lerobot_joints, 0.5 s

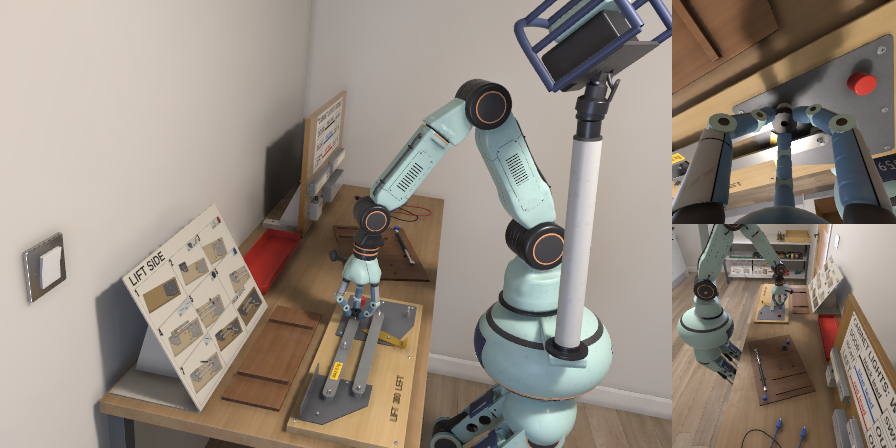R joints -21 18 120 -5 32 171, 378 152 55, 4 2 -100, -83 -56 -4, 23, tips 0 -20 146, 17 10 145, -16 10 145. Torso joints 268. Base. Camera 247 1396 784, 15 -91 -38, -98 -20 9
{"j1.pos": -20.9, "j2.pos": 18.4, "j3.pos": 120.0, "j4.pos": -5.0, "j5.pos": 31.7, "j6.pos": 170.8, "grip.pos": 16, "thumb_x.pos": 0.0, "thumb_y.pos": -19.7, "thumb_z.pos": 145.6, "index_x.pos": 17.3, "index_y.pos": 9.6, "index_z.pos": 145.3, "middle_x.pos": -16.4, "middle_y.pos": 9.9, "middle_z.pos": 145.4, "t1.pos": 267.9, "forward.pos": 0.0, "left.pos": 0.0, "turn_left.pos": 0.0}

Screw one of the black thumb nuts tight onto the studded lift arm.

{"j1.pos": -20.2, "j2.pos": 18.8, "j3.pos": 119.4, "j4.pos": -2.7, "j5.pos": 32.7, "j6.pos": 120.9, "grip.pos": 24, "thumb_x.pos": 0.0, "thumb_y.pos": -24.7, "thumb_z.pos": 145.9, "index_x.pos": 21.8, "index_y.pos": 12.6, "index_z.pos": 145.5, "middle_x.pos": -21.6, "middle_y.pos": 13.2, "middle_z.pos": 145.5, "t1.pos": 267.9, "forward.pos": -0.1, "left.pos": 0.0, "turn_left.pos": 0.0}
